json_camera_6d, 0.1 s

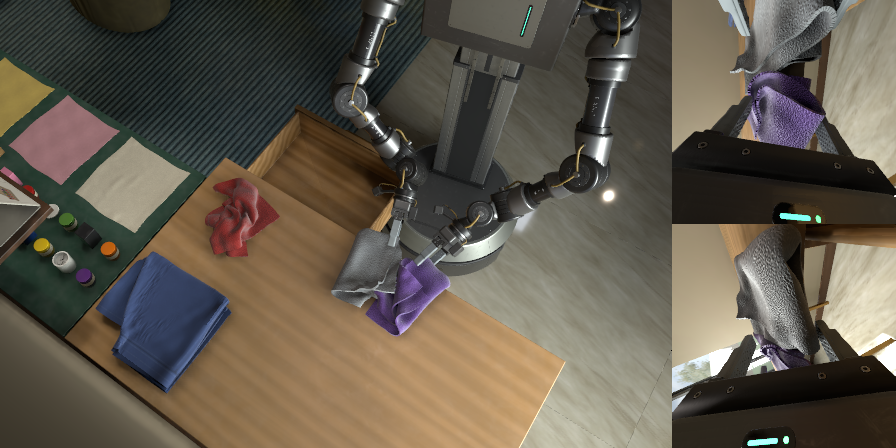R 160 52 1836, -27 96 -2, 13 6 99, 84. L 244 110 1808, -73 67 14, 37 22 90, 84. Base. Camera 2482, -3 -45 -89
{"right": {"position": [0.160, 0.052, 1.836], "rotation": [-0.955, -0.263, 0.138, 0.127, 0.061, 0.990], "gripper": 0.084}, "left": {"position": [0.244, 0.110, 1.808], "rotation": [-0.574, -0.709, 0.410, 0.373, 0.220, 0.901], "gripper": 0.084}, "base": [0.000, 0.000, 0.000]}

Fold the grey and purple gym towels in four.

{"right": {"position": [0.159, 0.043, 1.821], "rotation": [-0.955, -0.258, 0.148, 0.144, 0.035, 0.989], "gripper": 0.066}, "left": {"position": [0.245, 0.101, 1.791], "rotation": [-0.573, -0.714, 0.402, 0.390, 0.194, 0.900], "gripper": 0.065}, "base": [0.000, 0.000, 0.000]}
